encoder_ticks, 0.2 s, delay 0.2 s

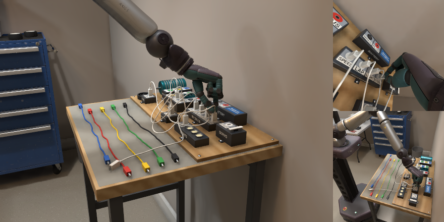R joints -18 66 -35 81 5 -2 8, 714 -114 889, 7 -40 -91, 99 -10 12, 0, tips 11 41 124, 16 53 126, 7 45 63, -10 43 56, -22 42 51. Torso joints 750. Base. Camera 265 -842 1190, 36 87 -34, 92 -39 -2
1841,2799,1652,2966,2110,2031,2136,0,11,41,124,16,53,126,7,45,63,-10,43,56,-22,42,51,750,0,0,2048

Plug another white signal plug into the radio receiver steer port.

1828,2786,1645,2974,2111,2041,2137,9,17,29,125,15,65,126,6,44,74,-10,40,65,-21,39,59,750,0,0,2048
